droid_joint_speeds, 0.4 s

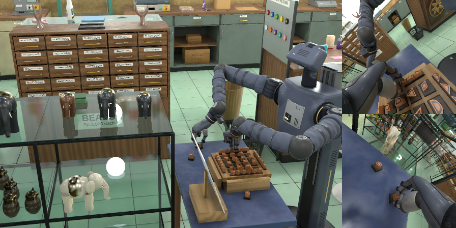R joints 106 66 -125 128 43 -68 93, 478 -288 808, 1 0 -100, 96 -29 0, 7, tips 15 35 125, 24 60 125, 6 54 125, -10 40 66, -22 40 59. L joints 90 24 -93 103 111 -52 -34, 406 -67 870, -3 -5 -100, 28 96 -6, 5, tips 15 -36 124, 23 -57 125, 6 -57 125, -10 -42 56, -22 -42 51. Torso joints 576. Camera 1412 1379 1828, -38 -83 -41, -91 42 0

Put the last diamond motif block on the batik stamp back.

[0.00, 0.00, 0.00, 0.00, 0.00, 0.00, 0.00, 1.00, 0.001, 0.012, -0.004, -0.001, -0.007, -0.002, -0.001, -0.006, -0.001, 0.000, 0.001, -0.011, 0.002, 0.000, -0.008, -0.02, 0.00, -0.01, 0.00, -0.02, 0.01, -0.01, 1.00, 0.000, 0.000, 0.000, 0.000, 0.000, 0.000, 0.000, 0.000, 0.000, 0.000, 0.000, 0.000, 0.000, 0.000, 0.000, 0.000]
